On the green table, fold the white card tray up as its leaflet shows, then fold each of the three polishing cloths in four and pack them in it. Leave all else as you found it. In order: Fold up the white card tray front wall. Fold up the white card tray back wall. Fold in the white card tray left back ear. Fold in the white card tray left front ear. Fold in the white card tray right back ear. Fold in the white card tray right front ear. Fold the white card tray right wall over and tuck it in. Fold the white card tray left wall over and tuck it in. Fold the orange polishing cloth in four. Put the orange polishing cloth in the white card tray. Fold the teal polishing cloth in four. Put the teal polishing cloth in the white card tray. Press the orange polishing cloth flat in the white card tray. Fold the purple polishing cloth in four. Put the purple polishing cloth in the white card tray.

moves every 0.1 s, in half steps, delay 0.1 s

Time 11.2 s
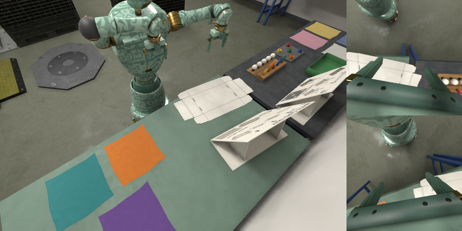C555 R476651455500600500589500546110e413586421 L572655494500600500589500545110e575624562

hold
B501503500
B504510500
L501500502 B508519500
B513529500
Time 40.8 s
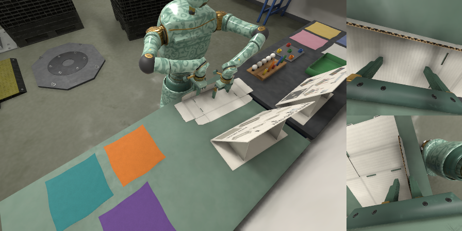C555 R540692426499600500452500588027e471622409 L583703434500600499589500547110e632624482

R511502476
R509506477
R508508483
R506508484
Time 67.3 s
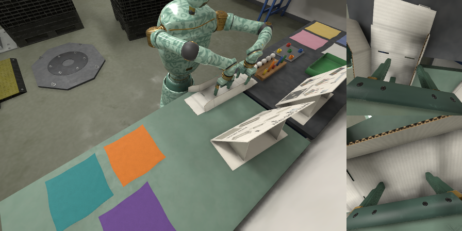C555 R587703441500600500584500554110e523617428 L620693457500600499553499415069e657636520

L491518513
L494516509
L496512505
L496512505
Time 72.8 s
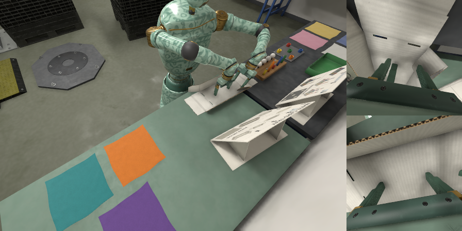C555 R587703441500600499584500554110e523617428 L613695450468593480553500415069e658642528

L504506495
hold
hold
L503496508
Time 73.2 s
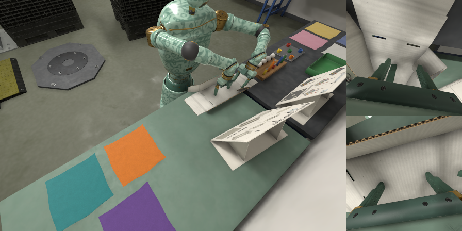C555 R587703441500600499584500554110e523617428 L614695450468593480553500415069e658643528

L505492516
L511488524502500496503
L515484531504500495500
L521480534508500490500
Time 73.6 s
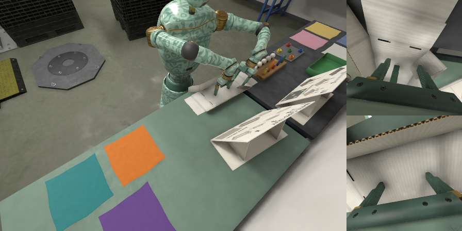C555 R587703441500600499584500554110e523617428 L615693454469593481553500415072e659641531

L528478532511500484504
L533480526512500481500
L533482522514500481504
L529484520514500481500
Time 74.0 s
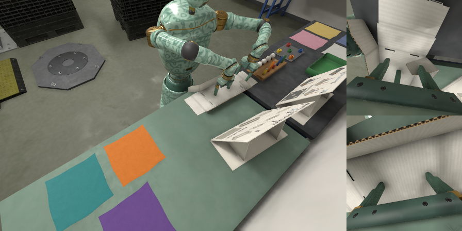C555 R587703441500600499584500554110e523617428 L621688461481597487553500415080e659637535

L523482521514500481505
L513482527513502480500
L503482534512502481500
L490490537509500487500
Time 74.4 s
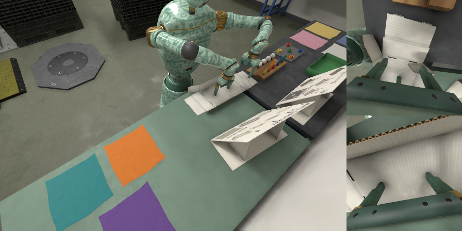C555 R587703441500600499584500554110e523617428 L624684467495600496553500415085e659633533

L482496540507500493504
L477504543
L477512543502500499500
L479522537
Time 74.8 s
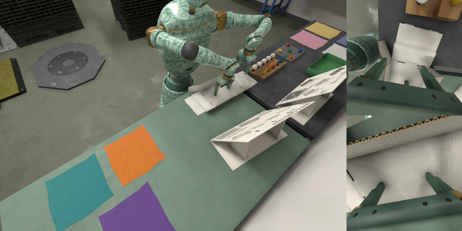C555 R587703441500600499584500554110e523617428 L620683476500600500553500415089e660630536

L482528528
L490540518
L496548509
L498546504
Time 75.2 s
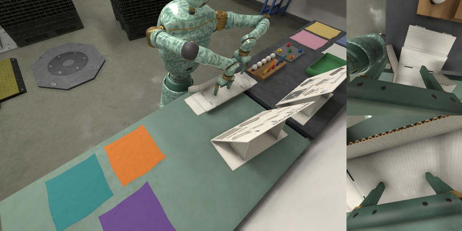C555 R587703441500600499584500554110e523617428 L617690482500600500553500415089e660633540

L499550503500500500503
L499558503498500501503
R503502498500500500500 L504504495497500499500
R502502496500500500500 L506482494497500499497
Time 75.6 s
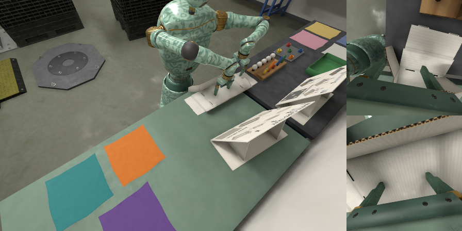C555 R587703441500600499584500554110e523617428 L617694483499600503553504415091e660635539

hold
hold
R499504503
hold
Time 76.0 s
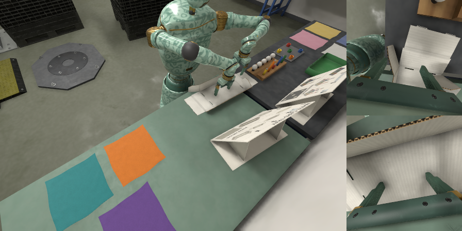C555 R588703440500600499584500554110e523617428 L617691482499600502553502415088e660634539

R499506503
R499512503
R498514501
R498516501
R498518501
hold
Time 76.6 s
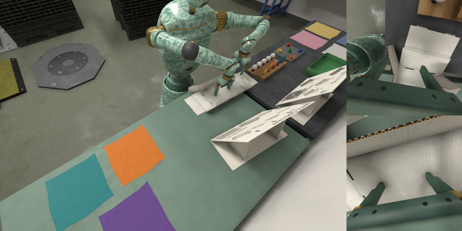C555 R588703440501600499584500554110e523617428 L617691482499600502553502415088e660634539

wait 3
L500500500500500500504
L498500501
L496502505497500499500
L495502508
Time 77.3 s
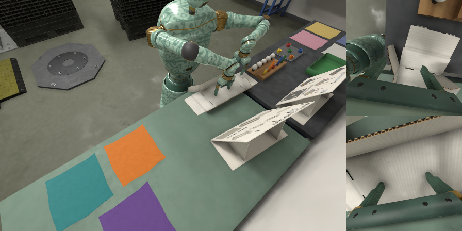C555 R588703440501600499584500554110e523617428 L617691482499600502553502415092e660634539

L495504508497498499500
L496506505497498499500
L498508504500500500503
L500510500500500500500
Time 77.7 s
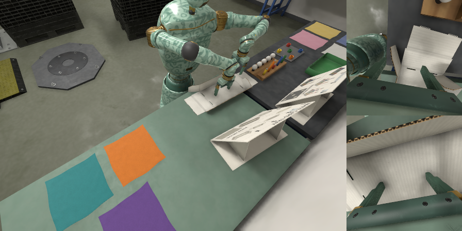C555 R588703440501600499584500554110e523617428 L616692484500600500553500415092e660634541

L500512500
L500512500
L500512500
L500512500
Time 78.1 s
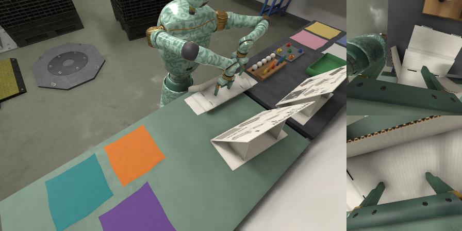C555 R588703440501600499584500554110e523617428 L616694484500600500553500415095e660635541

L500512500
L500512500
L500512500
L502512499
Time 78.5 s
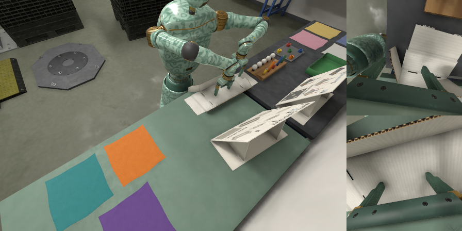C555 R588703440501600499584500554110e523617428 L615696484500600500553500415095e660636541

L502508499
L500504500
hold
hold
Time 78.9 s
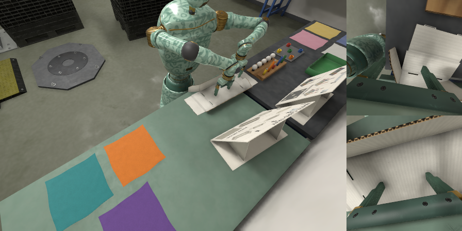C555 R588703440501600499584500554110e523617428 L615698484500600500553500415095e660637541

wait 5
L515500490500500500495
L530498481500500500489
L536496482
L535494485500500500486
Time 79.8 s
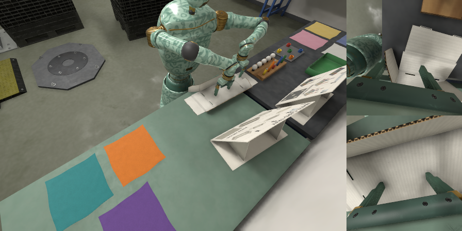C555 R588703440501600499584500554110e523617428 L619698483500600500553500415084e660637542

L531496485
L525498484500500500484
L517500482
L510500482500500500486
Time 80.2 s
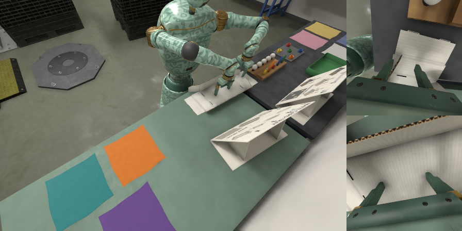C555 R588703440501600499584500554110e523617428 L625697479500600500553500415054e660637543

L505500478
L498498475500500500490
L493498471498500504500
L488496470494500509492
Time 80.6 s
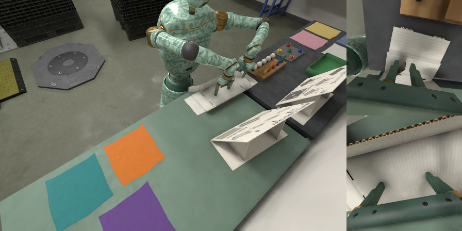C555 R588703440501600499584500554110e523617428 L626697475499600500553500415030e660637539

L481494470490500514500
L473492472487500520492
L467494478487500520500
L465494482487500520500
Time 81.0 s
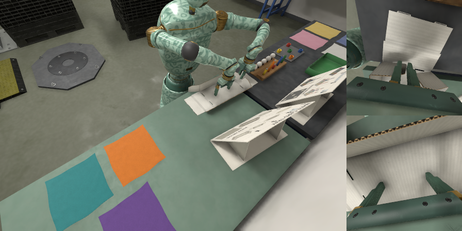C555 R588703440501600499584500554110e523617428 L622696469489599493553500415014e659638537

L463496486487500520500
L465496486488500519500
L463500490490500518500
L464500495489500516500
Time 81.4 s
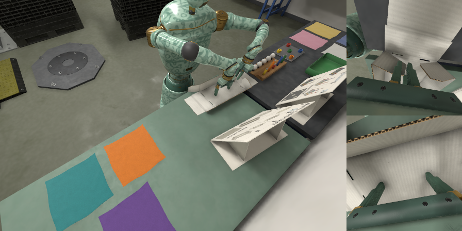C555 R588703440501600499584500554110e523617428 L614695466476596484553500415014e659640539

L469504500
L475504502498500504500
L478504502
L485504502
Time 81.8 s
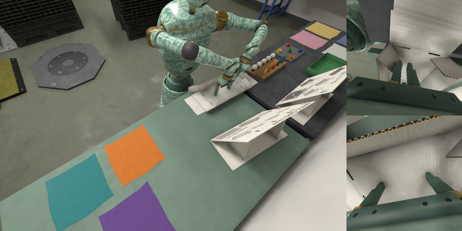C555 R588703440501600499584500554110e523617428 L607695465469593480553500415014e659641539

hold
hold
L500500500
hold
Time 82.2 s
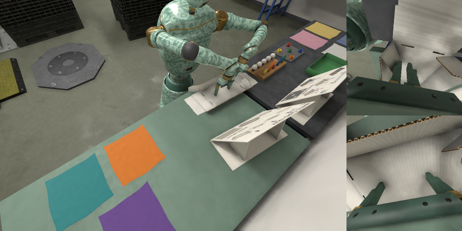C555 R588703440501600499584500554110e523617428 L605695466468593480553500415014e659642539

hold
hold
L497502499
L493504500
L493504500
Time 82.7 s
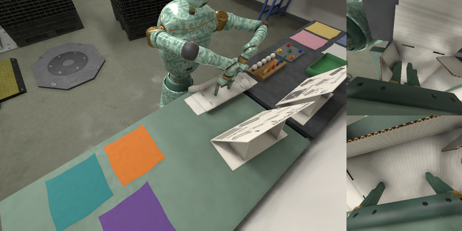C555 R588703440501600499584500554110e523617428 L605695466468593480553500415014e659642539

L499502498
L510498496
L520494494
L532488494502500499500
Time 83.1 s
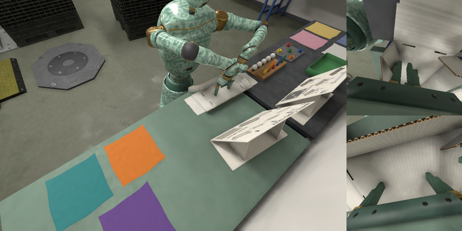C555 R588703440501600499584500554110e523617428 L605696466468593480553500415014e659642539

L540484496504500495500
L544482503509500487500
L545478512513500480500
L542474521516500476500
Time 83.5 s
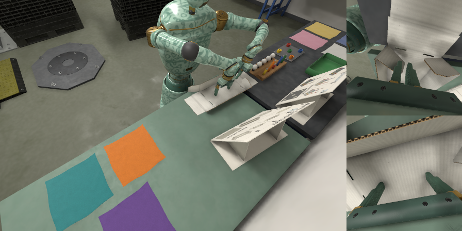C555 R588703440501600499584500554110e523617428 L612692465473595483553500415014e659640540

L537470524516500476510
L527464513514500477500
L519460500512500481500
L510474496507500489500
